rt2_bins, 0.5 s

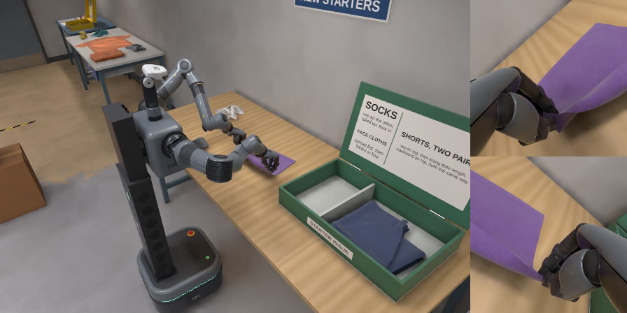R 486 -288 85, 0 0 -100, 100 2 0, 0, tips 14 45 121, 24 52 124, 6 58 125, -13 49 121. L 472 -36 88, 0 0 -100, -100 -3 0, 0, tips 16 -44 122, 24 -58 125, 6 -57 125, -13 -49 121. Base. Camera -310 -1376 1076, 40 72 -56, 85 -52 -6

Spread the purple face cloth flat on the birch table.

0 91 125 102 128 128 128 255 128 128 128 128 128 128 128 128 128 128 128 128 90 127 100 128 128 128 255 128 128 128 128 128 128 128 128 128 128 128 128 128 128 128
